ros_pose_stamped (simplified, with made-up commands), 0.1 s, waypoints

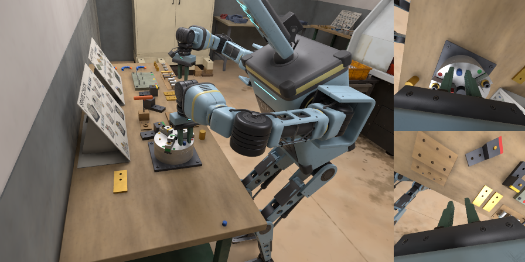R 385 -432 182, 0 -1 -100, 68 -73 1, 26. L 486 25 101, -1 0 -100, 98 21 0, 26. Base. Camera 714 813 661, -28 -80 -53, -96 28 8
right_pose: {position: {x: 0.3852, y: -0.4319, z: 0.1822}, orientation: {x: 0.931, y: 0.364, z: 0.001, w: 0.005}}
right_gripper: {position: 0.0260}
left_pose: {position: {x: 0.4865, y: 0.0245, z: 0.1008}, orientation: {x: -0.627, y: -0.779, z: 0.000, w: 0.004}}
left_gripper: {position: 0.0261}
base: {forward: 0.0000, left: 0.0000, turn_left: 0.000}

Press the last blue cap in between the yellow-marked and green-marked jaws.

right_pose: {position: {x: 0.3853, y: -0.4315, z: 0.1825}, orientation: {x: 0.929, y: 0.370, z: 0.001, w: 0.003}}
left_pose: {position: {x: 0.4839, y: 0.0419, z: 0.1346}, orientation: {x: -0.631, y: -0.776, z: 0.001, w: 0.002}}
base: {forward: -0.0002, left: 0.0001, turn_left: 0.000}
